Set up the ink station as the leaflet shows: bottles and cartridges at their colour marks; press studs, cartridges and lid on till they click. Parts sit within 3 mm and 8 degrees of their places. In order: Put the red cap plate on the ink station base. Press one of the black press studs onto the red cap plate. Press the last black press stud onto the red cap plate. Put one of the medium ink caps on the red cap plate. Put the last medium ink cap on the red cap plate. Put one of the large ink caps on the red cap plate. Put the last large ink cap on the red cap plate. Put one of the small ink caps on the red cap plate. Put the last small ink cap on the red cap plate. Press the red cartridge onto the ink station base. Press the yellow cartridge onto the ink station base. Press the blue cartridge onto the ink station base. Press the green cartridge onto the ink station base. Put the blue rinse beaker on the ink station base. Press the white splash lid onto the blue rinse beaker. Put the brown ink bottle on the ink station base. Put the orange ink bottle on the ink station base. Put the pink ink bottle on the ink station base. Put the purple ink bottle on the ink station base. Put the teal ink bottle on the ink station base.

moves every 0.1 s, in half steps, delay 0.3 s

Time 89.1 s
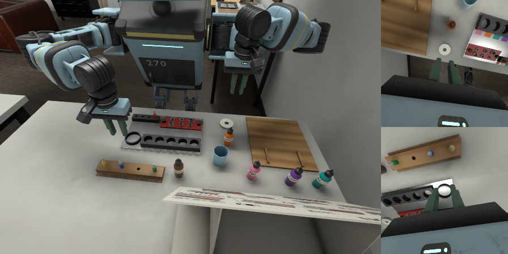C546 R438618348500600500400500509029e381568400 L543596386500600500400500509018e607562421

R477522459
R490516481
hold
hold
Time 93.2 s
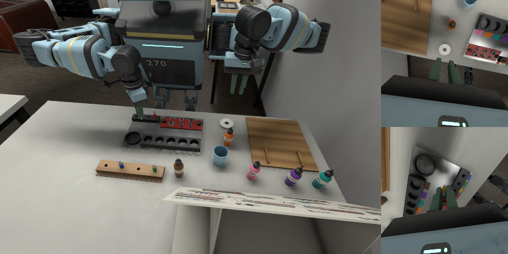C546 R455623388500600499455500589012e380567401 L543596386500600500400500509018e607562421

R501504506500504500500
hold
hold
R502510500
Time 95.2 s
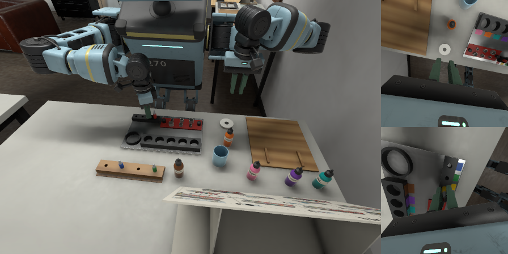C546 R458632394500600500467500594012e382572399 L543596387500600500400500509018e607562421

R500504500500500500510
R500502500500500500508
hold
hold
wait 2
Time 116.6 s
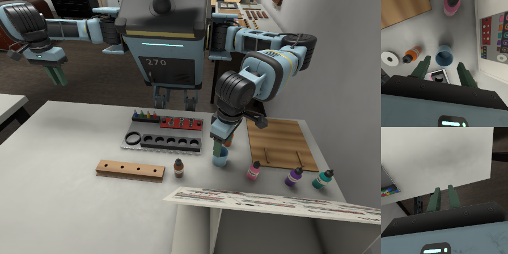C546 R379601404500600500401500515019e331571459 L529622345500600500442500419066e585565397

L500526500
L500516500
hold
hold
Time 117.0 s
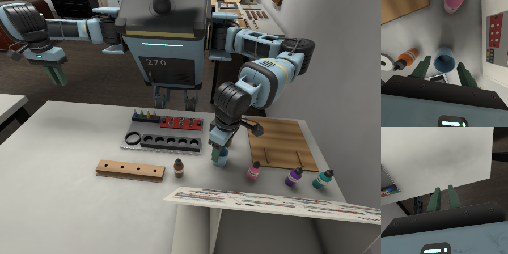C546 R379601404500600500401500515019e331571459 L529629345500600500442500419066e585568397

L500500500500500500460
L500500500500500500460
L500500500500500500460
L500500500500500500490
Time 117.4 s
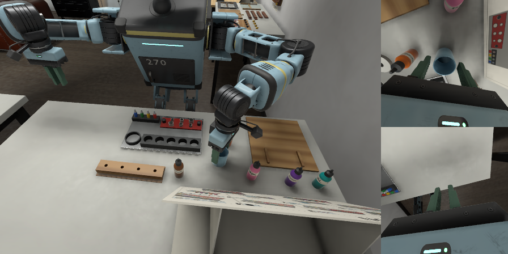C546 R379601404500600500401500515019e331571459 L529630345500600500442500419056e585568397

L500500500500500500490
L500500500500500500490
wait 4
L498480502
L490460503
L462444509
L435446518e464470483
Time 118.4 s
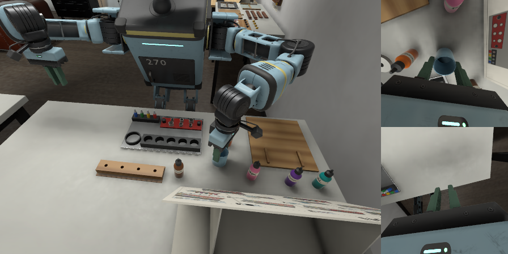C546 R379601404500600500401500515019e331571459 L529630345500600500442500419049e585568397

L412458525e449468475
L402474528
L395488529
L395494529
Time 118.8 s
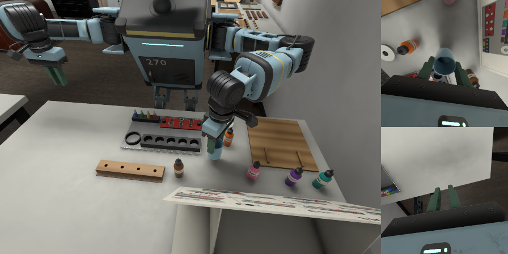C546 R379601404499600500401499515019e331570459 L519619348500600500442500419049e578562393

L395500531
L395500531e422490478
L395502531e418490481
L395502529e413494485
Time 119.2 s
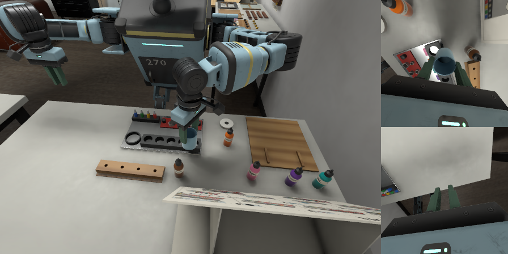C546 R379601404499600500401499515019e331571459 L497616354501600500442500419049e563560387

L393504529500498502500
L395504529
L397508529
L406514528
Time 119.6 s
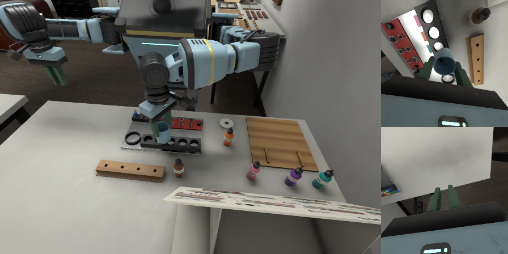C546 R379601404499600500401499515019e331571459 L475617360501600500442500418049e544559384

L429520521
L454522512
L479516505
hold
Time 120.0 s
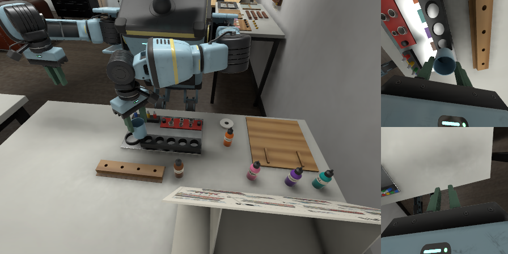C546 R379601404499600500401499515019e331571459 L453619366500600500443500418049e526561384

hold
L498508502
L496516501
L500520500
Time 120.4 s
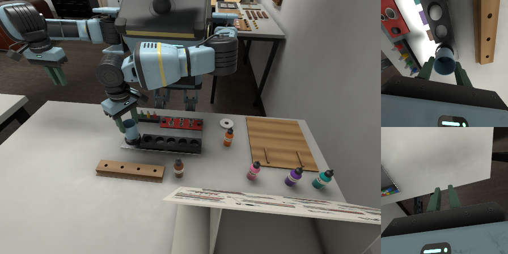C546 R379601404499600500401499515019e331571459 L449622367500600500443500418049e524562384

L502516498
L502510498
hold
hold
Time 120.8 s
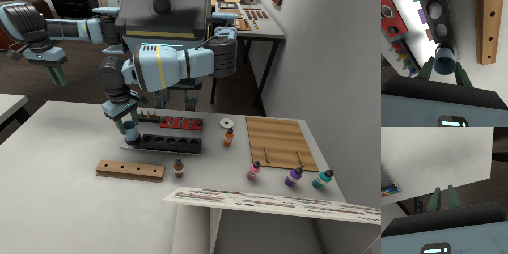C546 R379601404500600500401500515019e331571459 L449625367500600500443500418049e523564384

hold
L500510500
L500518502500500500513
L500516502
hold
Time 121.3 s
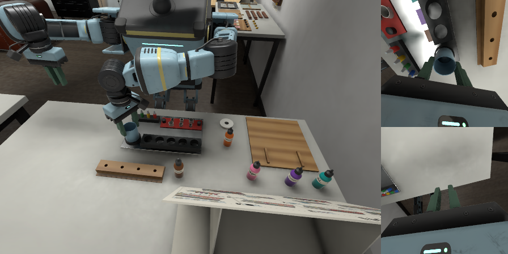C546 R379601404500600500401500515019e331571459 L449626367500600500443500418049e523565384

hold
hold
hold
L500476500
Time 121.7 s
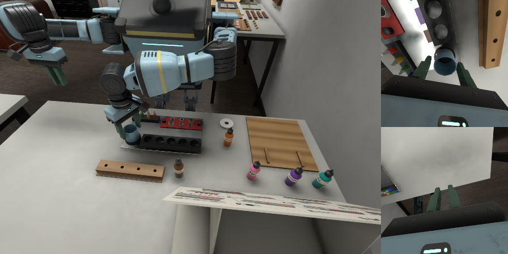C546 R379601404500600500401500515019e331571459 L449628367500600500443500418062e523566383

L504452501
L526450505e526468499
L551466513500500500511e551472498
L576478520e577476498
L594488524
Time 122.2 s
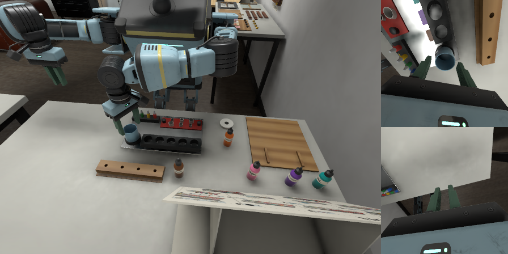C546 R379601404500600500401500515019e331570459 L453620368500600499443499418062e526561384

L602490525
L602494525
L602496525
L602498525
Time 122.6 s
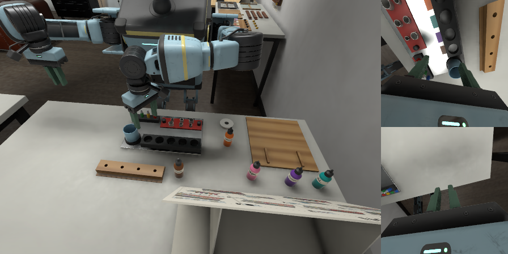C546 R379601404500600500401500515019e331571459 L470617373499600499443499418073e545558384

L602500525e595500530
L602502525502502498500e598498539
L602504525
L602506525
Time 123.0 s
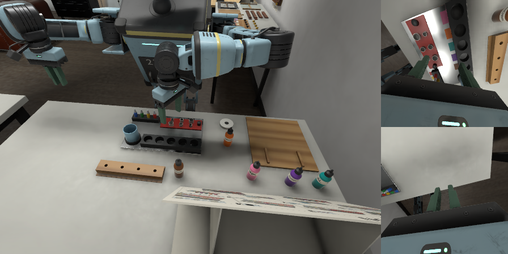C546 R379601404500600500401500515019e331570459 L494617379499600499443499418073e567558389

L602506525
L602510525
L600514525e587520574
L598518525e577518578
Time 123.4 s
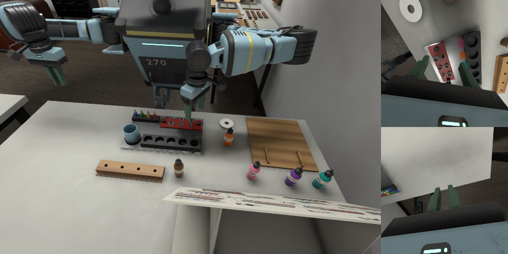C546 R379601404500600500401500515019e331571459 L513618384499600500442499419073e588560400

L592526524
L584534523
L558538516
L531536508
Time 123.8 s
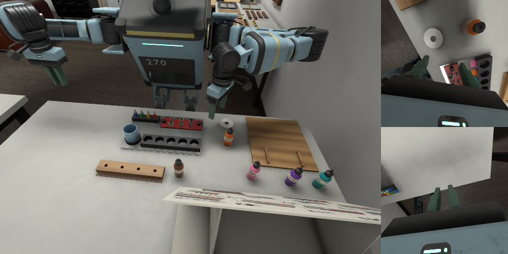C546 R379601404500600500401500515019e331571459 L534622390499600500442500419073e605565417

L512522502
hold
hold
L500500500
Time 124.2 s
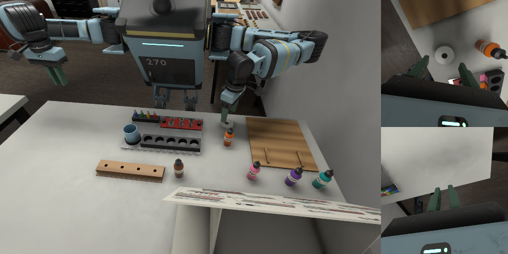C546 R379601404500600500401500515019e331571459 L542629392500600500442500419073e611570425

L500502500
L498514500
L498528500
L498538500
L498538500
L498534502
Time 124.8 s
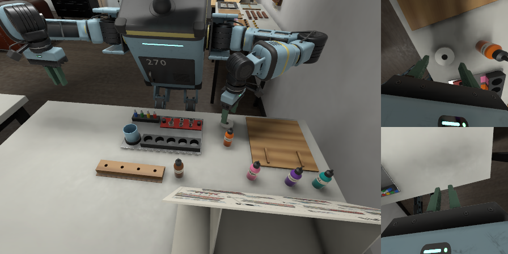C546 R379601404500600500401500515019e331571459 L542632392500600500442500419073e611571424

L500526500
L500514500
hold
hold
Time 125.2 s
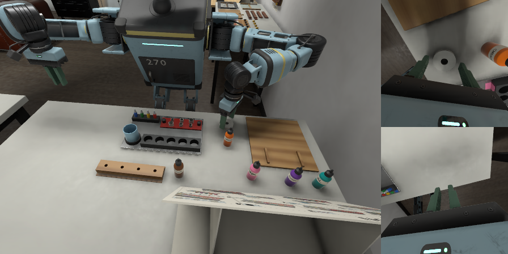C546 R379601404500600500401500515019e331571459 L542638392500600500442500419073e611574424

L500500500498500500460
L500500500498500500460
L500500500500500500460
L500500500500500500460
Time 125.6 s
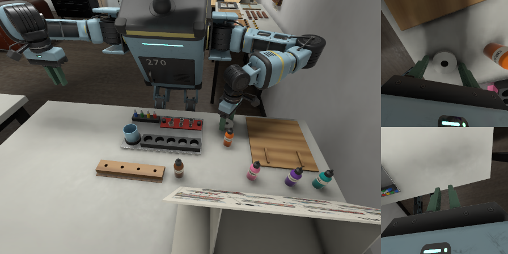C546 R379601404500600500401500515019e331571459 L542639392500600500442500419070e611574424

L500500500500500500490
L500500500500500500490
L500500500500500500490
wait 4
L498482500
L494460499e497478496
L478440495
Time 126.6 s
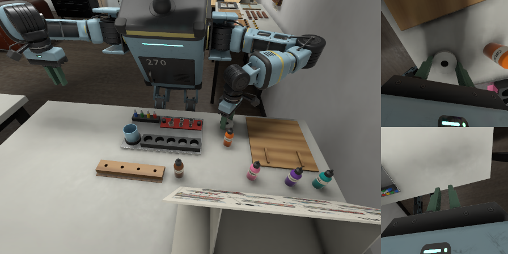C546 R379601404500600500401500515019e331571459 L542640392500600500442500419056e611574424

L457428488
L436432484
L418446479
L408460476
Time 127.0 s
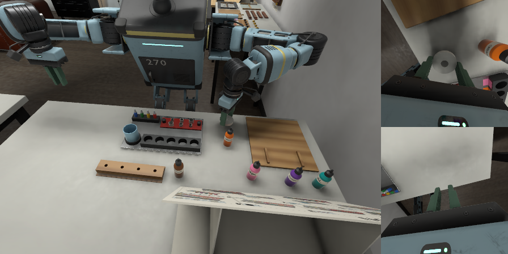C546 R379601404499600500401499515019e331571459 L538630391500600499442499419056e608569420

L404468476e419464427
L402476475e410468432
L400482475e407478438
L398488475e406480445
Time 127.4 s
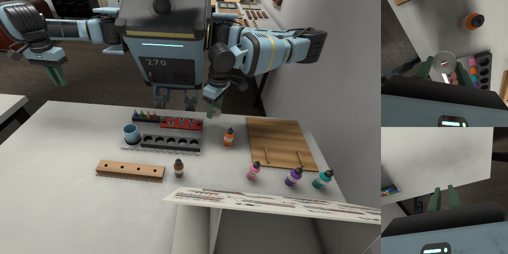C546 R379601404499600500401499515019e331571459 L521619387500600500442500419056e592561403

L398492475
L401494473
L401496473
L400498475500498502500
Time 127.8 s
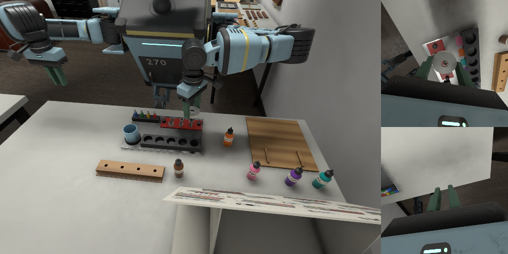C546 R379601404499600500401499515019e331570459 L497615380501600500442500419056e572556391

L398500475
L401502473e399500485
L401504473e400498493
L405510474
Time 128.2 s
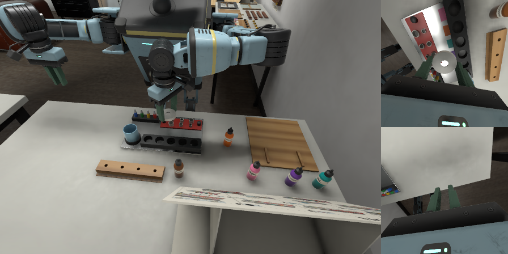C546 R379601404499600500401499515019e331570459 L478615375500600500443500418056e550557385

L412514477
L434518481
L459522487
L483516492
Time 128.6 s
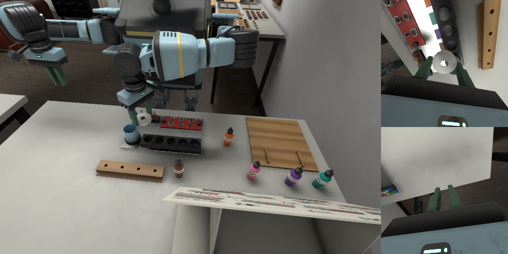C546 R379601404499600500401499515019e331571459 L455616369500600500443500418056e529558384

L496506498500500500500
hold
L500500500
L500502500
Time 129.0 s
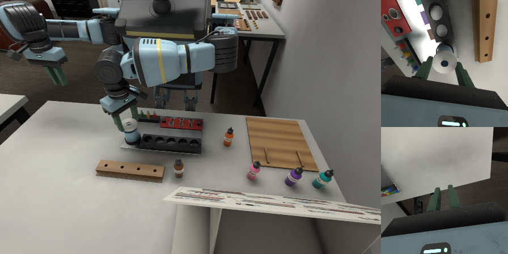C546 R379601404499600500401499515019e331571459 L449619367500600500443500418055e523560384

L500510500
L500518500
L500520498
L502518498
L502510498
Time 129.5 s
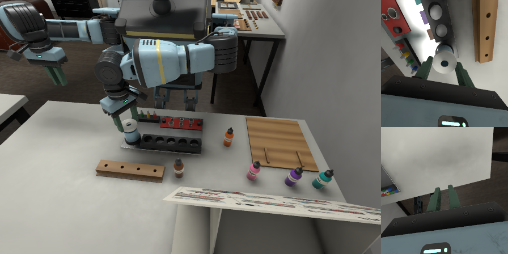C546 R379601404500600500401500515019e331571459 L449621367500600500443500418055e523561384

hold
hold
hold
L500506500
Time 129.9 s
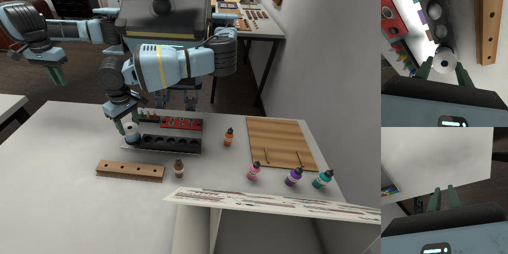C546 R379601404500600500401500515019e331571459 L449624367500600500443500418055e523563384

L500512500
L500514502
L498518502
L498520502
hold
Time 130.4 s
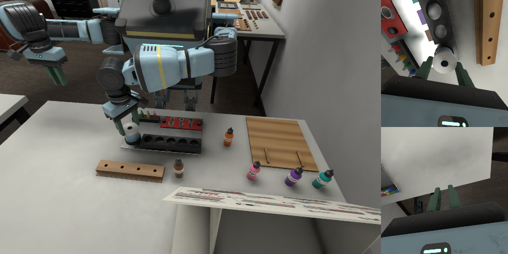C546 R379601404499600500401500515019e331571459 L449624367500600499443500418055e523563384

hold
L500510500
L500502500502500500514
hold
L500500502
hold
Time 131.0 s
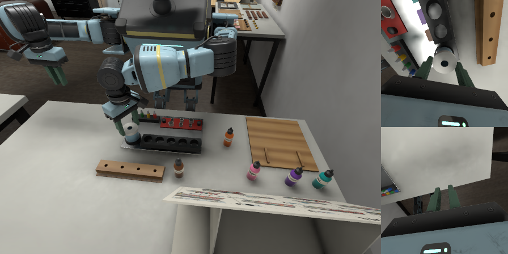C546 R379601404500600500401500515019e331571459 L449624367500600500443500418055e523563384

L500498500
hold
hold
hold
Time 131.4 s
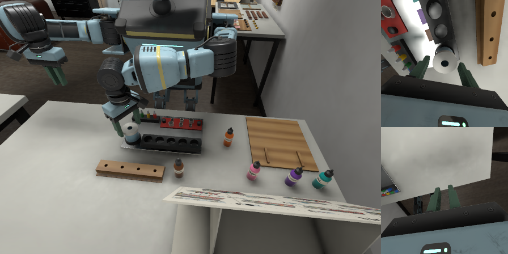C546 R379601404500600500401500515019e331571459 L449624367500600500443500418069e523563384

L500488500
L502472498
L511456491
L523450481500500500466
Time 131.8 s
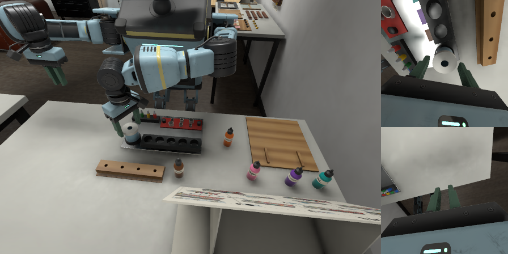C546 R379601404500600500401500515019e331571459 L449624367500600500443500418069e523563384

L545452465
L563462450
L574474441
L576482439
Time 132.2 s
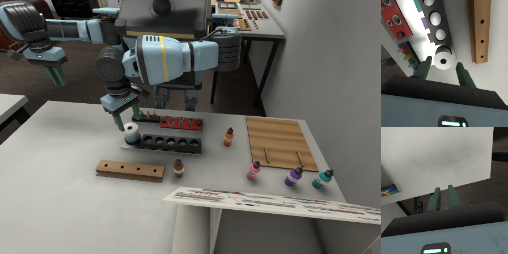C546 R379601404500600500401500515019e331571459 L454614363500600500443500418045e527558384

L576490439e548494500
L576494439
L576498439498502500500
L578504440
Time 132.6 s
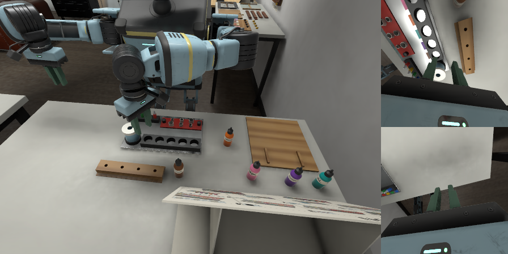C546 R379601404500600500401500515019e331571459 L470609351500600500443500418035e539557384

L574506441
L567510446
L550516460
L531520476
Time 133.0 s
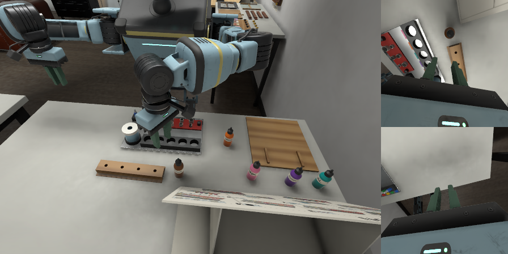C546 R379601404500600500401500515019e331571459 L487610338500600500442500419035e548559384

L513514490
L504506497
hold
L500500500
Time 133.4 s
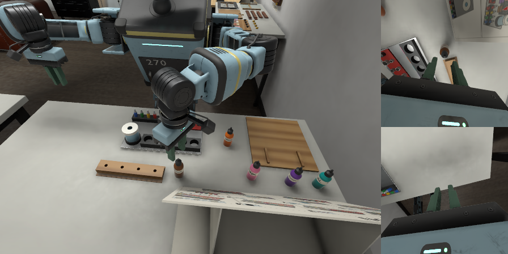C546 R379601404500600500401500515019e331571459 L494613332500600500442500419035e550561384

L500502500
L500514500
L500528500
L502536500
L502536500
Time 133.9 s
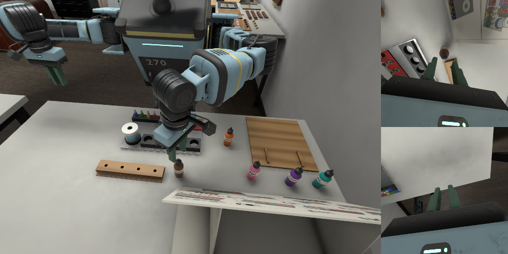C546 R379601404500600500401500515019e331571459 L495614332500600499442500419035e551562384

L500532500
L498526500
L500516500
hold
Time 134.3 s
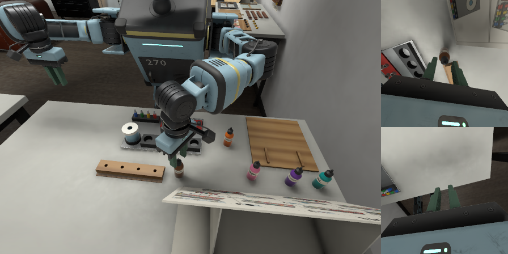C546 R379601404500600500401500515019e331571459 L495622332500600500442500419035e551565383

L500500500
L498500500500500500465
hold
L500500500
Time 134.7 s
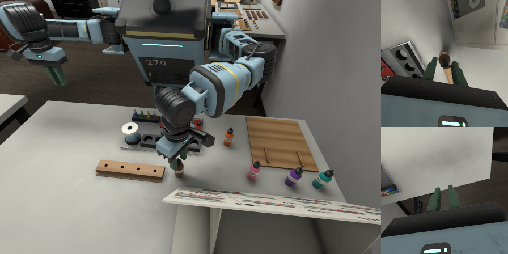C546 R379601404500600500401500515019e331571459 L495624332500600500442500419035e551566383

hold
hold
hold
L498482502
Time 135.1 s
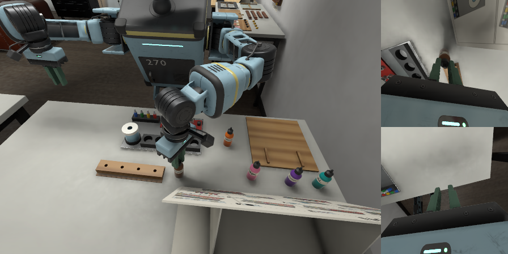C546 R379601404500600500401500515019e331571459 L495624332500600500442500419018e551566383

L493462507
L477448525
L460448543
L444458559e483468504
L437472568e479470503
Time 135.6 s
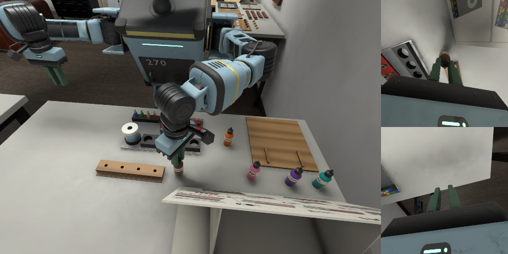C546 R379601404500600500401500515019e331571459 L494619333500600499442500419018e551563384

L432486574502498500500
L430494574
L432502572
L439506565
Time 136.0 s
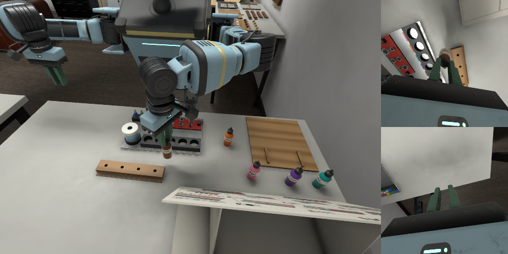C546 R379601404500600500401500515019e331570459 L479610348500600500442500418018e547557384

L453512550
L470516532
L486512514
L496506503
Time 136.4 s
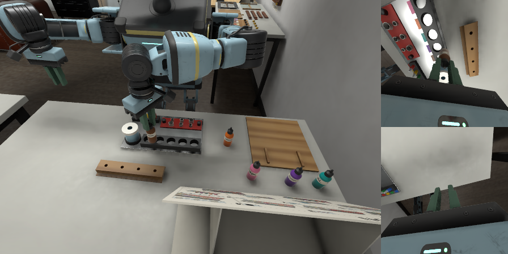C546 R379601404500600500401500515019e331570459 L467612361500600500443500418018e539557384

hold
hold
L500508502
L500518502
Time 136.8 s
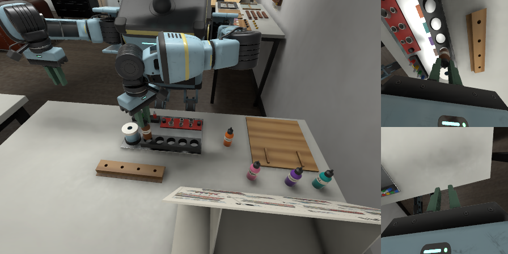C546 R379601404500600500401500515019e331570459 L465613363500600500443500418018e538557384

L500520500
L502516498
L502510498
hold
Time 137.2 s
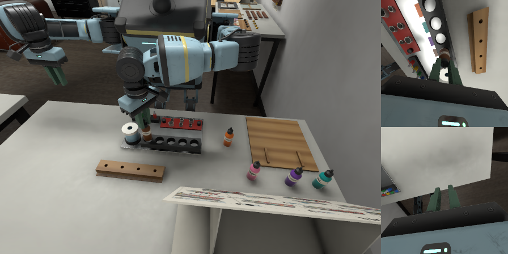C546 R379601404500600500401500515019e331570459 L465616363500600500443500418018e538559383

hold
hold
L500508500
L500518500
L500522502
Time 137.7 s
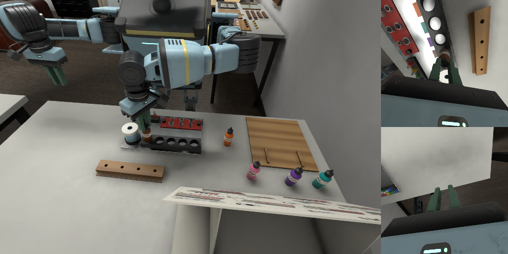C546 R379601404500600500401500515019e331570459 L465618363500600500443500418018e539560383

L500520502500500500511
hold
L500504500
hold
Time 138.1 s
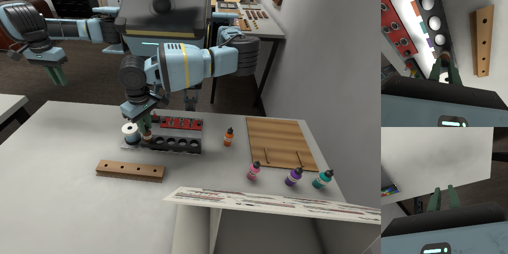C546 R379601404500600500401500515019e331570459 L465622364500600500443500418029e538562383

hold
hold
L500488500
L500476500
L500464500
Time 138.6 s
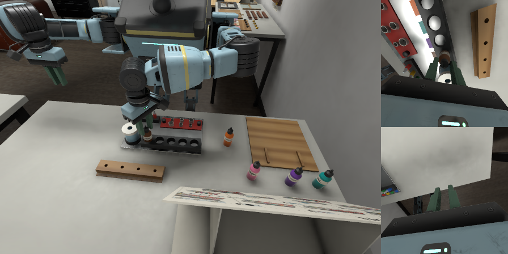C546 R379601404500600500401500515019e331570459 L465622364500600500443500418029e538562383

L504462501
L524460499e521472507
L548464500500500500506
L576472502
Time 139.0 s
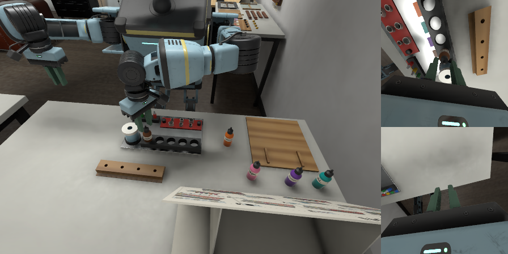C546 R379601404500600500401500515019e331570459 L465615364500600500443500418029e539559383

L595480502
L603488501
L602492503
L602496503e589502530
